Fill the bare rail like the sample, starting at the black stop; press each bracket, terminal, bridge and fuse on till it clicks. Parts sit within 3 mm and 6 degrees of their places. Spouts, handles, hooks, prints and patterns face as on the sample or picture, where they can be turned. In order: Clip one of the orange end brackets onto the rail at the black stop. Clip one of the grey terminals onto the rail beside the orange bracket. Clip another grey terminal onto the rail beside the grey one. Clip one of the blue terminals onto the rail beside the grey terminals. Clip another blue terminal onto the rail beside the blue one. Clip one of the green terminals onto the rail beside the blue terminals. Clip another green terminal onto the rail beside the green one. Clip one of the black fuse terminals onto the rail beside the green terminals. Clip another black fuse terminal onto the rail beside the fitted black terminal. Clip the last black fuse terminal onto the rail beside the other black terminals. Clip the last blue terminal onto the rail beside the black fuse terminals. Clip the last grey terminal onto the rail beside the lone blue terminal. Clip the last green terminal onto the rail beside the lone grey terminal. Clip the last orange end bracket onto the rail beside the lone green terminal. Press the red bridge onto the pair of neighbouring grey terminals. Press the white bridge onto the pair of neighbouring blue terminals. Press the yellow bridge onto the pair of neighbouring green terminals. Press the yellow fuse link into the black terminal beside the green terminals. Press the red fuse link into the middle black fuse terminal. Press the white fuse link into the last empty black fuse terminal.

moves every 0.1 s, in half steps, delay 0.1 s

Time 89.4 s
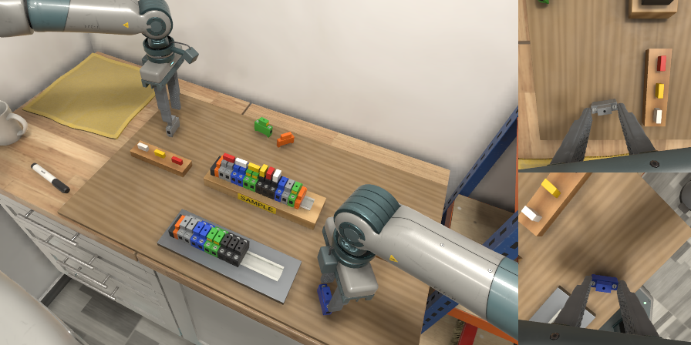C551 R544672314500600500515500401044e601591252 L451666433500600500472500404044e373584401

R498506499501500498460
R498500499500500500465
R500500497500500500500
R498498499
R498488499e500488503 Le507502500
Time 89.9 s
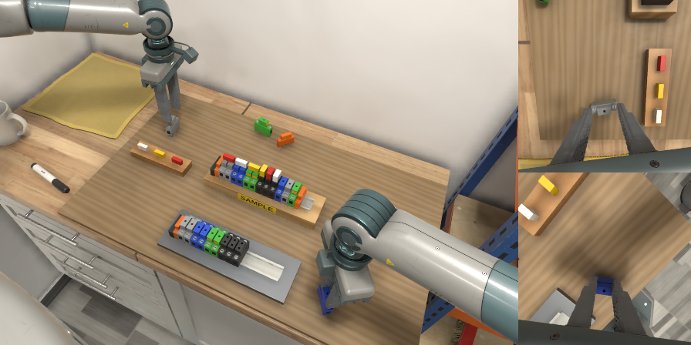C551 R544674314500600500515500401025e601592253 L451666433500600500472500404044e373584401

R493474502500502500500
R473458512500512500500
R446444525500524500500
R414442541500542500500
R394442551500554500500
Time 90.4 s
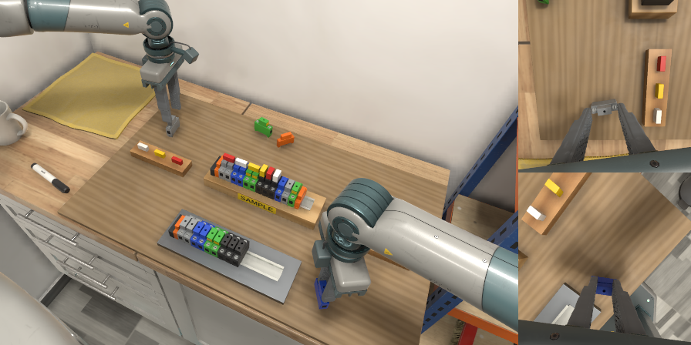C551 R541668316500600500509500400025e600588257 L451666433499600500471500404044e373584401

R381444558500562500500e453462642
R380448560500562500500e440458643 Le503508502
R389464554502552501500e437468627
R404490545502538501500e443490605
R434522531502522501500
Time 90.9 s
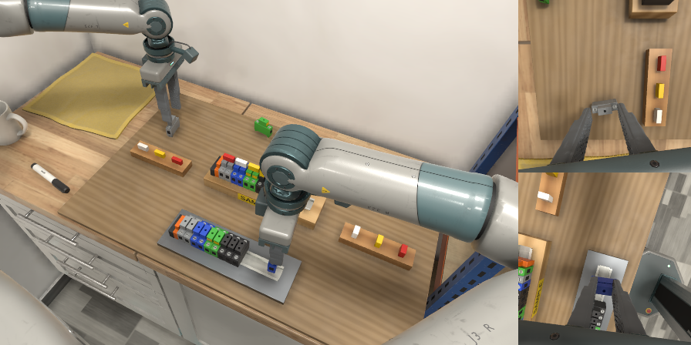C551 R516657329501600500467500406025e589579287 L451666433500600500471500404044e373585401

R462548517
R484554505
R492544501
R496524499
hold
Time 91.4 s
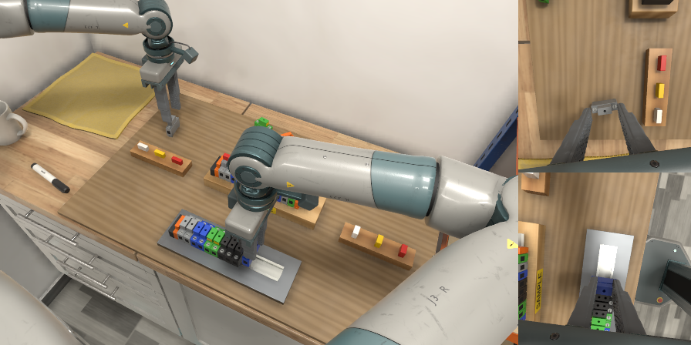C551 R507665333500600500458500409025e583585298 L451666433500600500471500404044e373585401

hold
hold
hold
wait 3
R502500497
hold
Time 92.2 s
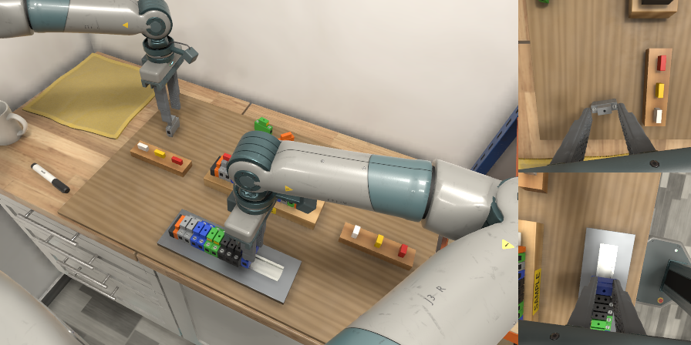C551 R507666334500600500458500409025e583586298 L451666433500600500472500404044e373585401

hold
R500498497
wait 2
R497500498
R494502501
R492506501
R492506501
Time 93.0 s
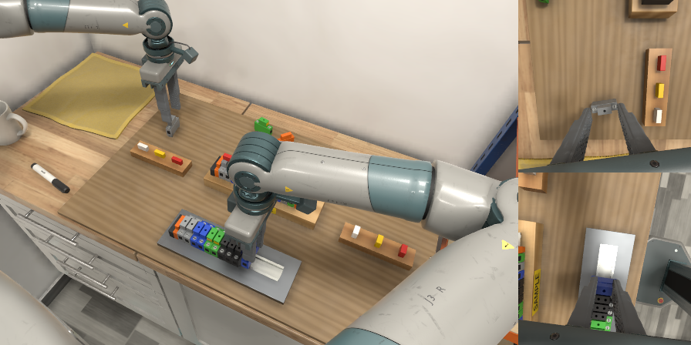C551 R507666333500600500458500409025e583586299 L451666433500600500471500404044e373585401

R493510500
R496510499
R500512497
R501512498
R501512498
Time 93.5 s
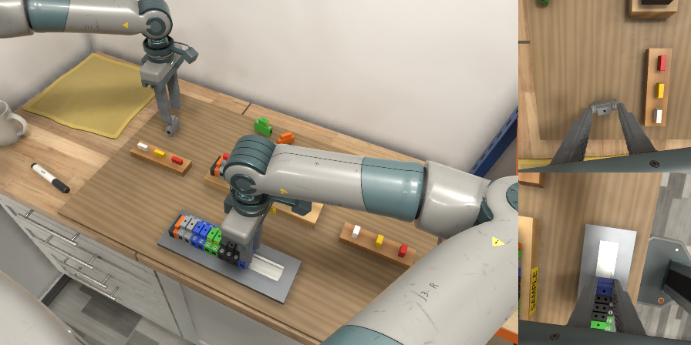C551 R505669334500600500458500409025e582588300 L451666433500600500471500404044e373585401

R500512497
R500516497
R500522497
R500526497
R500530497
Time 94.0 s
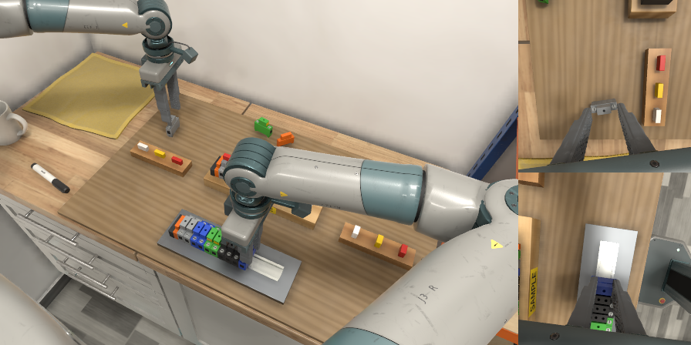C551 R505670334501600501458501409025e582589300 L450666433500600500471500404044e373585401

R501500498
hold
hold
hold
hold
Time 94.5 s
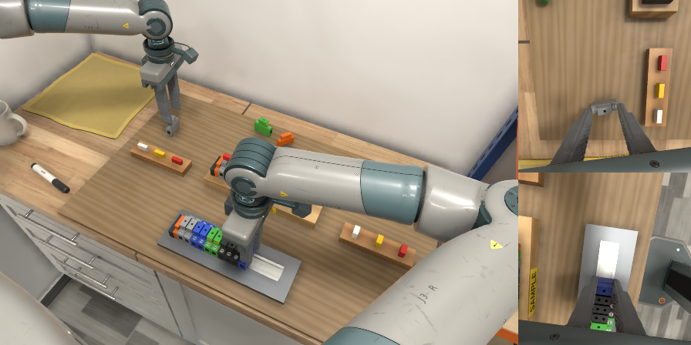C551 R505670334500600501458501409025e582589300 L451667433500600500472500404044e373585401

hold
R500498497
R500496497
hold
hold
hold
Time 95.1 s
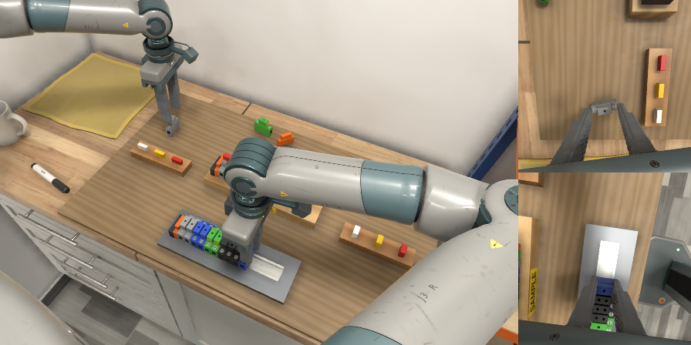C551 R505670334500600501458501409025e582589300 L451666433500600500472500404044e373585401

R500498497500500500513 L500512497
R500500497 L500528497
L500538497
R500498497 L501536498
R500484497 L500526497
R502470497500500500506 L500514497500500500460
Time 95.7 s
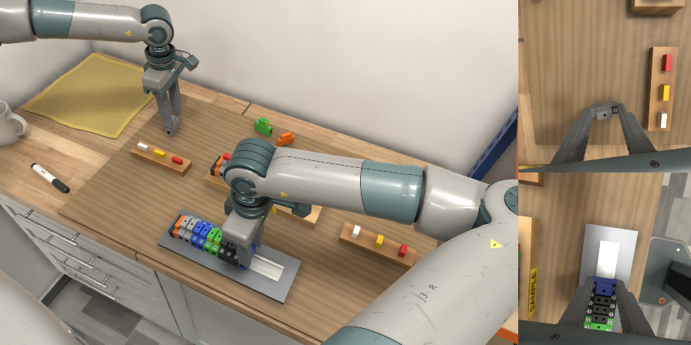C551 R505670334500600501458501409038e582589300 L451672433500600500472500404044e373588401

R518452503 L500504497500500500460
R539442512 L500498497500500500471
R574444528
R603454540 L500496497
R625464547e537480430 L501484498
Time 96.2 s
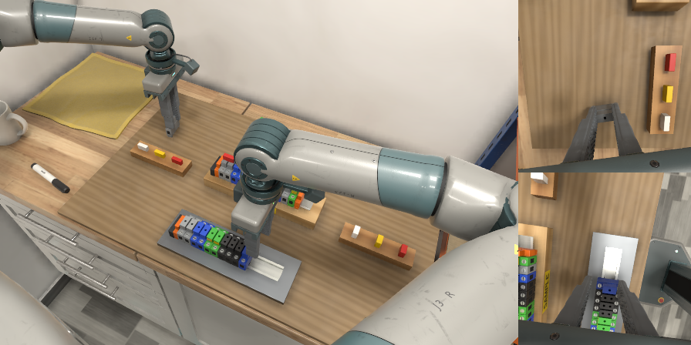C551 R511660337500600501458501409044e585583295 L450674433500600500472500404025e374589401

R633468550 L504464495
R634468551 L506428489
R631470549 L512400477
R624476545 L526382455500502500500
R608484539 L541382428500504500500e522438497
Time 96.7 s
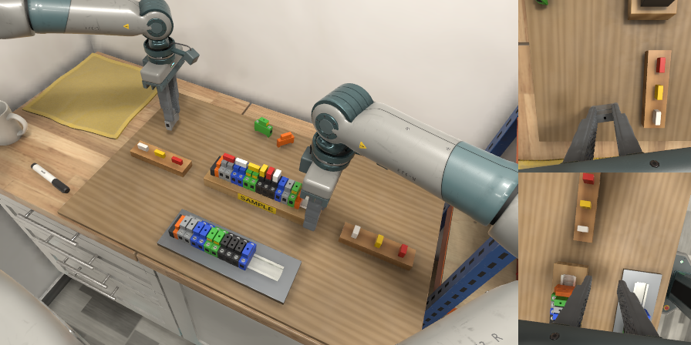C551 R539653348500600500458500409044e592580281 L452664432500600500472500404025e373584401

R578498529 L558398403500506500500e537440498
R547510518 L567420385500506500500
R521512508 L573444373499506502500
L575464367499506502500
L579480362497506500500
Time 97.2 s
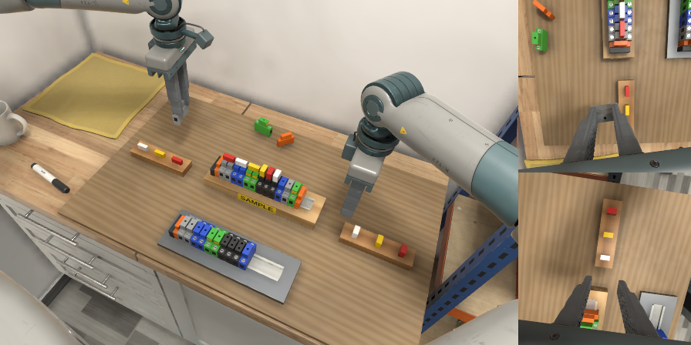C551 R556653354500600500458500409044e594581278 L464643411500600501468501405025e380572400

L582492361498506499500e592484497
L582500361498506499500e600484493
L579506362e608490489
L579514362498506499500e614498485
L579520362498506499500e618500479
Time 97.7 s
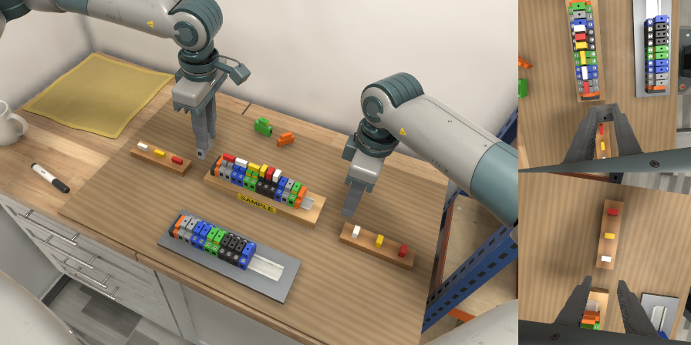C551 R556653354500600500458500409044e594582278 L482642382499600501464500407025e400567399

L578524363498506499500
L578526363498506499500
L577528365
L577532368498504499500
L571540376
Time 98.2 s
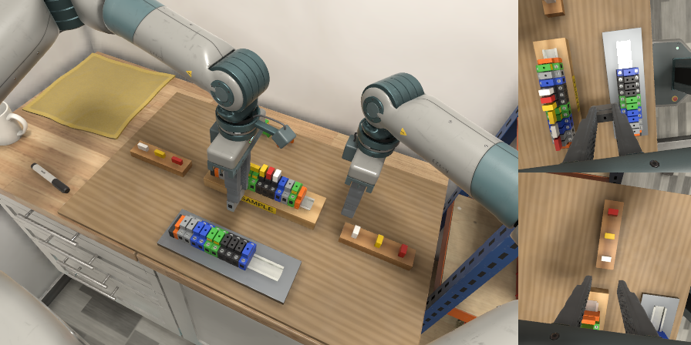C551 R556653354500600500458500409044e594582278 L500647352499600500460500408025e428568393

L562550391
L536562429501502498500
L509570464
R496498499 L492564491e509538502
L487550500e497528508
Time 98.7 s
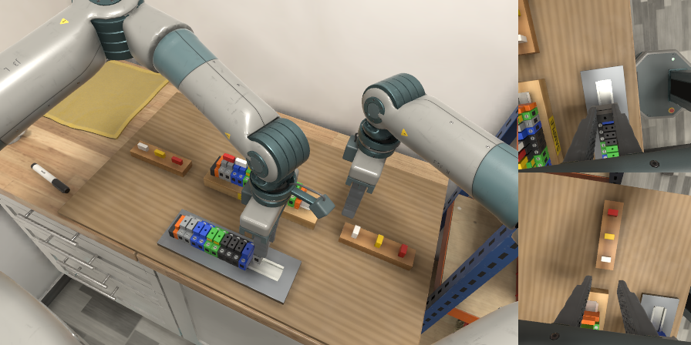C551 R556653354500600500458501409044e594582278 L512659331499600501459500409025e448575384

L490528503
L494512501
hold
hold
hold
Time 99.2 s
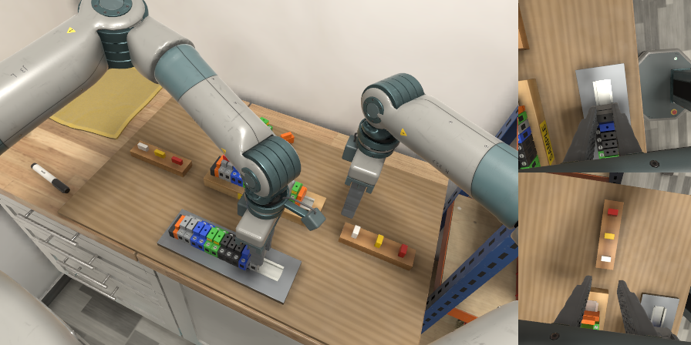C551 R556653354500600500458501409044e594582278 L511666332499600500458500409025e448578384

hold
hold
R496498499 L497498500
R494496501 L496498502
hold
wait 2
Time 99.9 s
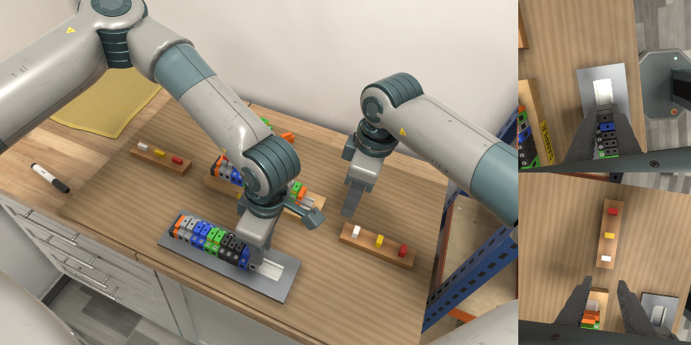C551 R556653355500600500458500409044e593582278 L511666332499600500458500409025e448578384

R497498500
hold
L496498499
L493502500
L489504502
L487508500
L490510500
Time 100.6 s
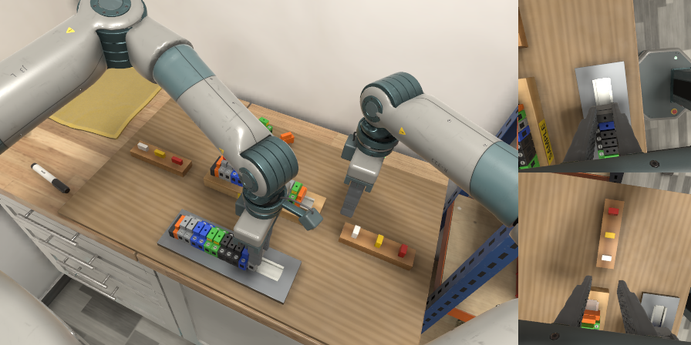C551 R556653355500600500458500409044e593582278 L510667332499600500458500409025e447578385

L493512500
L496512499
L498512499
L498512499
L498512499
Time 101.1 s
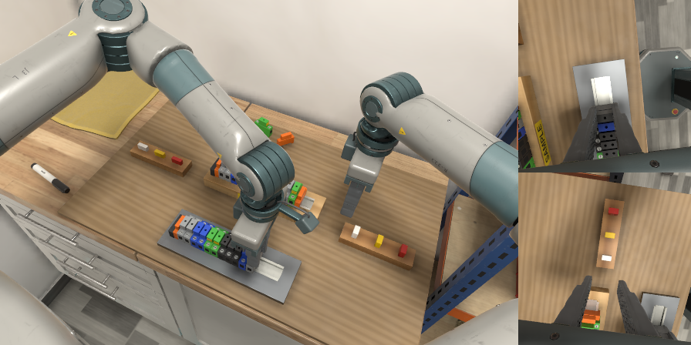C551 R556653355500600500458500409044e593582278 L509670332499600501458500409025e447580385

L498516499
L498520499
L498524499
L498528499
L500500500
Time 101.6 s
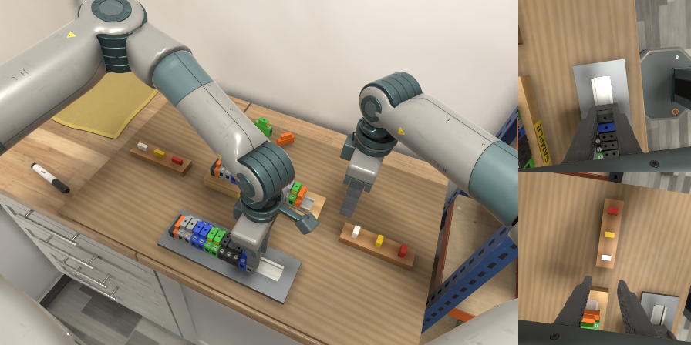C551 R556653355500600500458501409044e593582278 L509670332499600501458500409025e447581385

L498500499
hold
hold
hold
hold
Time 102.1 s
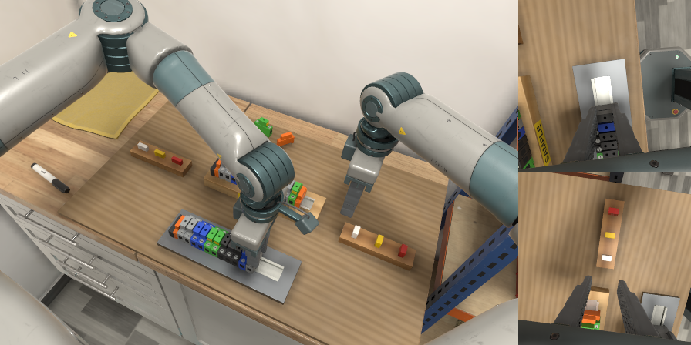C551 R556653355500600500458500409044e593582278 L509670333499600501458500409025e447581385

hold
L500498497498502499500
L500496497
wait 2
L500498497498500499513
R497498498 L500500497
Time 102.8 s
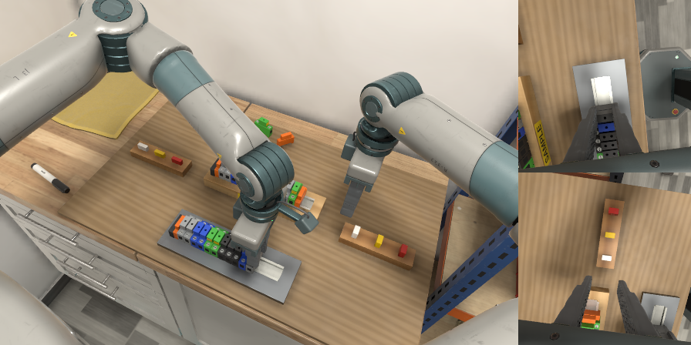C551 R556653355500600500458500409044e593582278 L509670333499600500458500409025e447581385

hold
L496496499500502500500
L496480499
L497462500500502500506
L499438512500504500500
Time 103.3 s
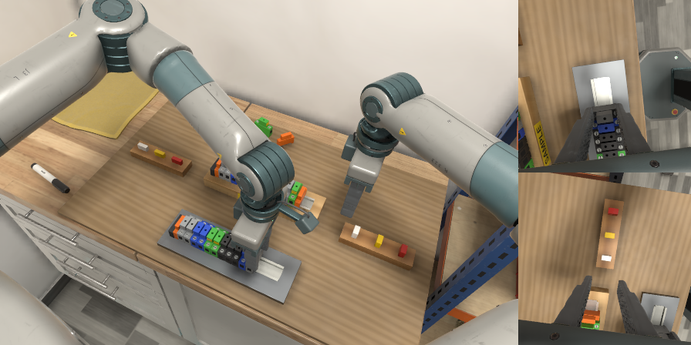C551 R556653355500600500458500409044e593582278 L509669332499600500458500409038e447581385

L498422529500510500500
L499418564500528500500
L500428603500548500500
L501448631500564500500
L500468643500572500500
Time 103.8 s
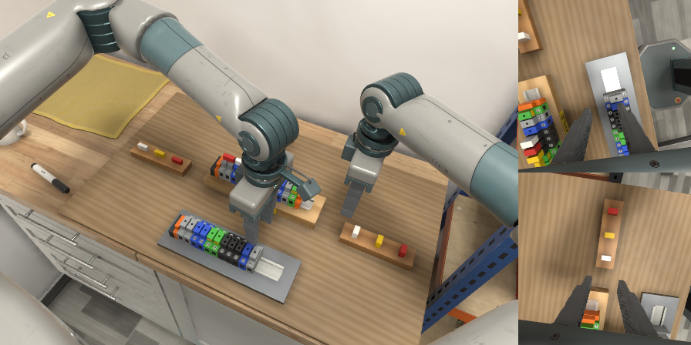C551 R556653354500600500458501409044e593582278 L509654342500600500445500417044e440573388

L500484646500576500500
L500492646500578500500
L500498646500580500500e467522518
L500500646501580498500e475522514
L501502648501578498500e484518508
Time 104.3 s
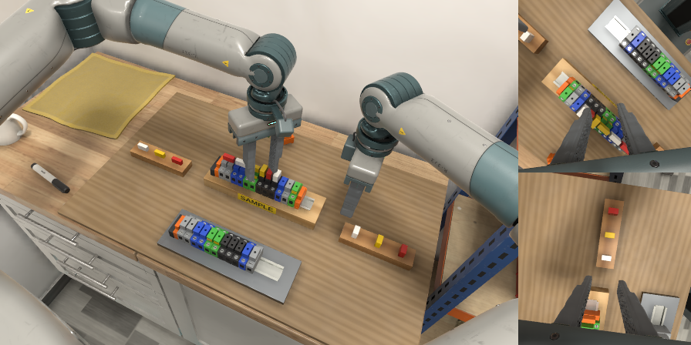C551 R556653355500600500458501409044e593582278 L510650374499600499409499460044e428576394

L502502647501578498500
L502506647503578500500
L500510646503580500500
L500520646503578500500
L501532641501574498500
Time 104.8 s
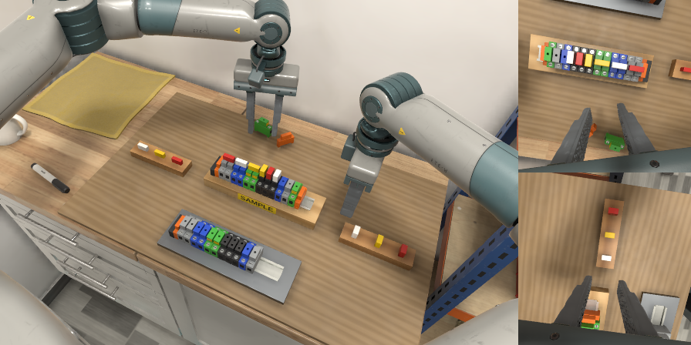C551 R556653355500600500458501409044e593582278 L511651407499600499402499518044e427581395

L502552624501560498500
L500564600504542498500
L499564564506524499500
L500550533
L500530510503504500500
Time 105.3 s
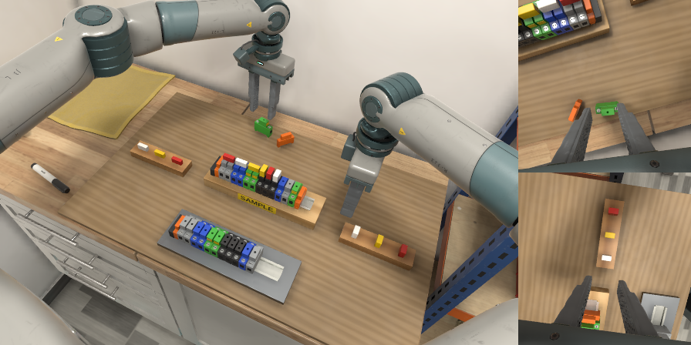C551 R556653355500600500458500409044e593582278 L511662432499600499417500556044e436590392

hold
hold
hold
hold
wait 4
R508494493 L498512496
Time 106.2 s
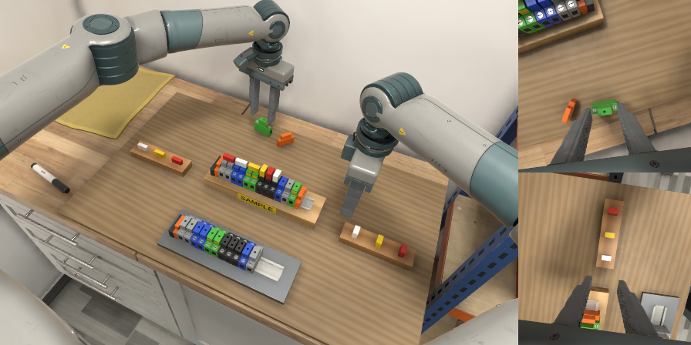C551 R556653355500600500458500409044e593582278 L512666434499600500418499557044e438592391

R521492488 L498528496
R542488477 L498538496
R557488471 L497534498
R552496471 L497524498
R534506481 L497514498500500500460
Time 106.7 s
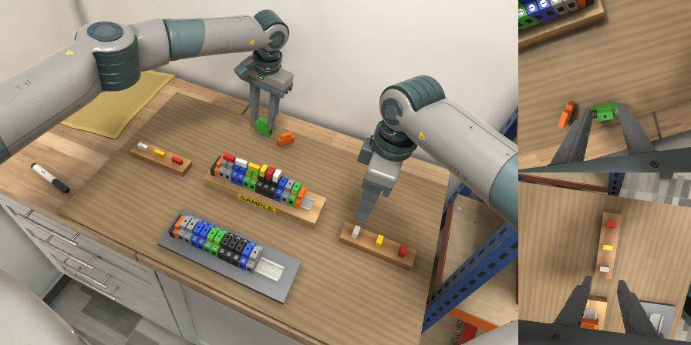C551 R564652351500600501458501409044e596582273 L512673434499600500418500557044e438595391

R514510491 L496504499501500498460
L496500499501500498468
hold
hold
hold
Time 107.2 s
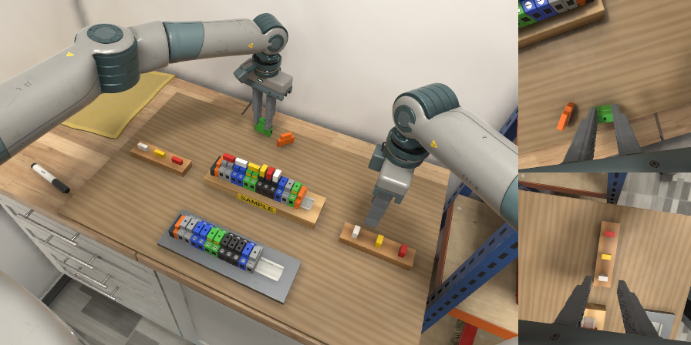C551 R567653349500600500458501409044e597583269 L512674434500600500418500557025e438597391

L496498499
L496484499
L495464496500498500500
L498430486500492500500
L498400469500480500500
L500384440500462500500
L500384410500444500500
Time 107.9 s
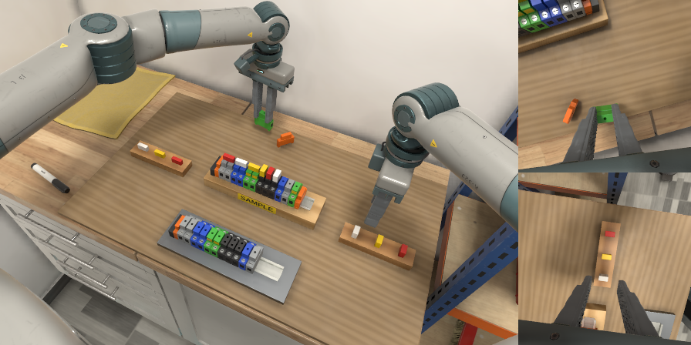C551 R567653350500600500458500409044e597583269 L512664432500600500415500553025e436591392

L502402381500432500500
L502422361497426500500
L503446347497424500500e488452499
L502462341497422500500
L503476337497422500500
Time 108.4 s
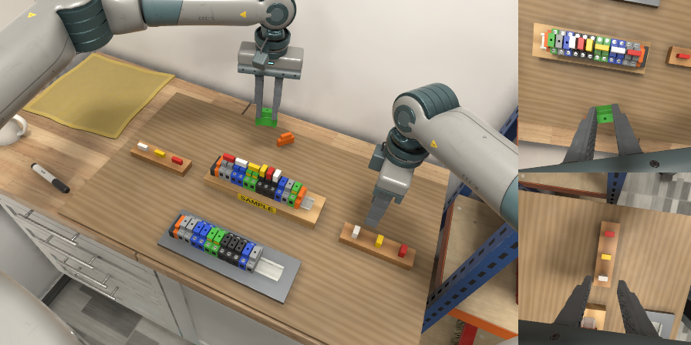C551 R567653349500600500458500409044e597583269 L513644407500600501400500507025e429577394

L503486337497422500500
L504496335498422499500
L504502335498422499500
L504508335498422499500
L503512337497424500500
